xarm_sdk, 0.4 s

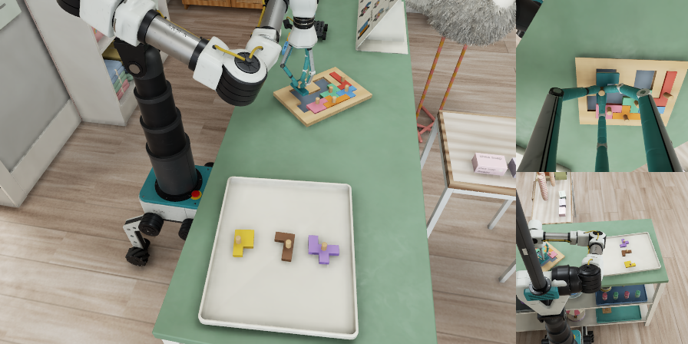R 474 91 884, 0 1 -100, 97 25 0, 7, tips 0 -10 198, 8 5 198, -8 5 198. Base. Camera 573 -977 1660, -15 65 -75, 98 19 -3
arm.set_servo_cartesian([474.1, 91.0, 883.7, -179.8, -0.4, 104.3])
arm.set_gripper_position(33)
arm.move_thumb(0.0, -10.5, 198.0)
arm.move_index(8.2, 5.1, 198.1)
arm.move_middle(-7.9, 4.8, 198.0)
base.move(0.0, 0.0, 0.0)

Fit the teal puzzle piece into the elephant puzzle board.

arm.set_servo_cartesian([474.2, 91.7, 873.2, -180.2, -0.5, 104.4])
arm.set_gripper_position(75)
arm.move_thumb(0.0, 6.9, 191.7)
arm.move_index(-14.8, -9.5, 186.2)
arm.move_middle(15.1, -9.7, 186.1)
base.move(0.0, -0.1, 0.0)
